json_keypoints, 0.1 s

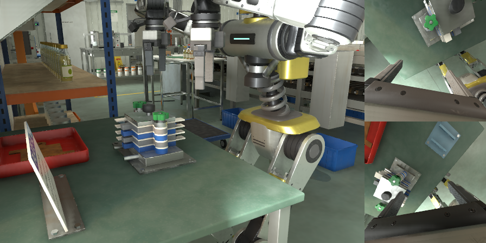R 348 -137 222, 0 0 -100, -70 -71 0, 110. L 361 159 222, 0 0 -100, -71 -71 0, 110. Base. Camera 779 773 328, -48 -83 -27, -86 50 -1
{"right": {"points": [347.4, -136.8, 341.9, 393.4, -90.3, 222.1, 302.0, -182.8, 221.6]}, "left": {"points": [360.2, 159.7, 341.7, 314.8, 113.2, 221.8, 406.4, 205.4, 221.7]}, "base": [0.0, 0.0, 0.000]}

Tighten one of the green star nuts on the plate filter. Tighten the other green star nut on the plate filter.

{"done": true}
